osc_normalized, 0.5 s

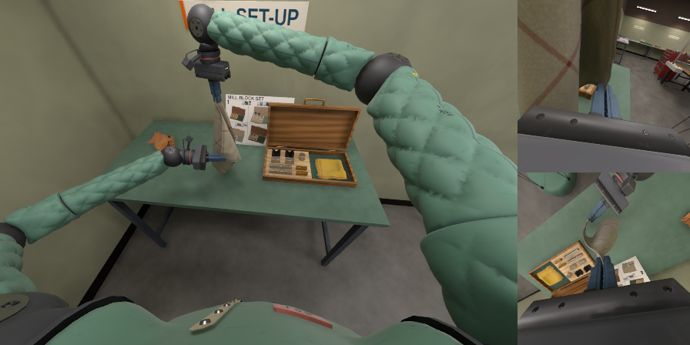R 770 197 1297, 0 -1 -100, 35 94 0, 2. L 696 194 1068, 17 -98 -14, -99 -17 0, 2. Base. Head 3 47. Camera 145 11 1585, 67 3 -74, 5 -100 0

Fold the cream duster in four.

[0.028, -0.029, 0.010, 0.004, 0.009, 0.023, 1.00, -0.035, -0.012, 0.034, 0.044, 0.054, 0.059, 0.99, 0.000, 0.000, 0.000, 0.000, 0.000]
